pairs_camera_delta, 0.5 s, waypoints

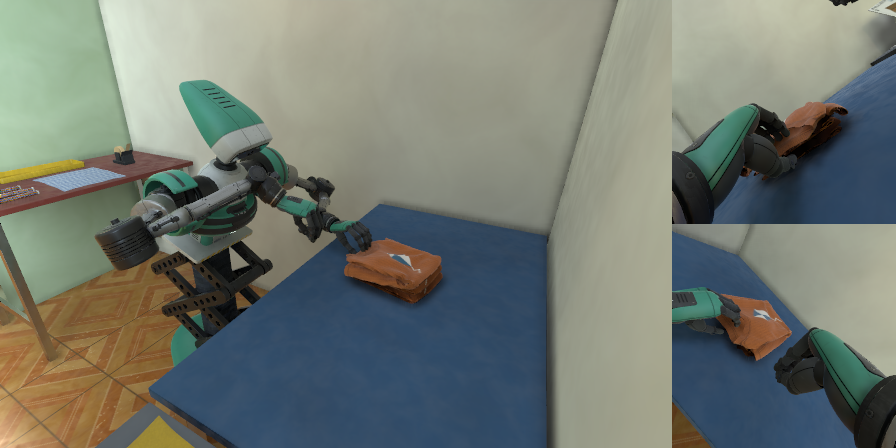R -64 32 977, 26 89 36, 96 -18 -23, 0, tips 14 39 123, 21 48 125, 4 49 125, -12 51 121, -28 53 109. L 76 87 1125, 53 81 -23, -45 50 74, 31, tips 15 -24 125, 21 -70 126, 4 -70 125, -12 -70 121, -27 -72 109. Base. Camera 585, 1 -91 -41

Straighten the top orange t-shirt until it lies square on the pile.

R: position x=+0 y=+0 z=+0 thumb thumb_x=+1 thumb_y=+4 thumb_z=-1 index index_x=+1 index_y=+2 index_z=+0 ring ring_x=+0 ring_y=+0 ring_z=+0 little little_x=+0 little_y=+1 little_z=+0 | L: position x=+10 y=+3 z=-7 grip=-1 thumb thumb_x=+0 thumb_y=+1 thumb_z=+0 middle middle_x=+0 middle_y=-1 middle_z=+0 ring ring_x=+0 ring_y=-1 ring_z=+0 little little_x=+0 little_y=+0 little_z=+0
